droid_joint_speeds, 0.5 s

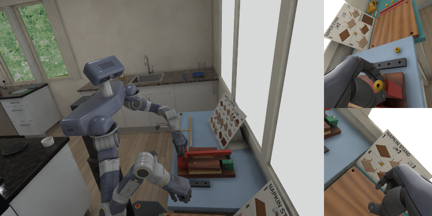R joints 73 45 -41 115 55 -105 -6, 414 -358 243, 0 0 -100, 99 17 0, 18, tips 15 24 125, 16 69 125, 7 44 74, -10 40 66, -22 39 59. L joints 48 55 -90 118 56 -69 4, 377 35 141, 0 0 -100, -49 87 0, 20, tips 16 -31 124, 23 -66 125, 6 -68 125, -10 -41 58, -22 -41 52. Torso joints 658. Base. Camera 487 -846 887, -18 88 -43, 98 13 -13

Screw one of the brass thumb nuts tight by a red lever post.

[0.00, 0.00, 0.00, 0.00, 0.00, 0.00, 0.00, 0.82, 0.000, 0.000, 0.000, 0.000, 0.000, 0.000, 0.000, 0.000, 0.000, 0.000, 0.000, 0.000, 0.000, 0.000, 0.000, -0.26, -0.27, -0.03, 0.20, -0.97, -0.59, 1.25, 0.97, 0.001, -0.018, -0.004, 0.001, 0.008, -0.002, 0.000, 0.012, -0.003, -0.001, 0.000, 0.004, 0.001, 0.000, 0.003, 0.000, 0.000, 0.000, 0.000]
